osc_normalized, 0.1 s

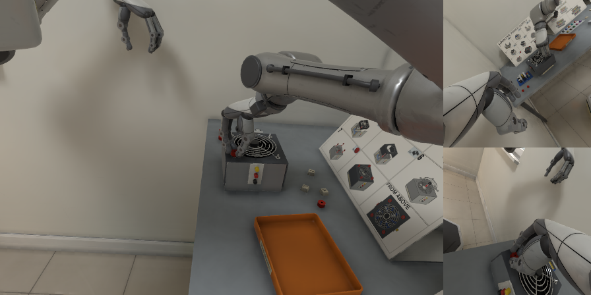R 467 -131 108, 2 3 -100, 15 99 3, 10, tips 16 36 134, 25 62 135, 6 62 134, -11 44 62. L 502 256 270, 0 0 -100, -56 83 0, 49, tips 13 -18 134, 25 -84 135, 6 -84 135, -11 -84 131. Base. Camera -1 -447 438, 69 52 -50, 63 -77 7

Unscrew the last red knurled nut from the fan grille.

[-0.002, 0.001, 0.003, -0.006, 0.007, 0.321, 1.00, 0.000, 0.000, 0.000, 0.000, 0.000, 0.000, 0.000, 0.000, 0.000, 0.000, 0.000, 0.000, 0.000, 0.002, -0.001, 0.000, 0.000, 0.000, 0.05, 0.000, 0.000, 0.000, 0.000, 0.000, 0.000, 0.000, 0.000, 0.000, 0.000, 0.000, 0.000, 0.000, 0.000, 0.000]
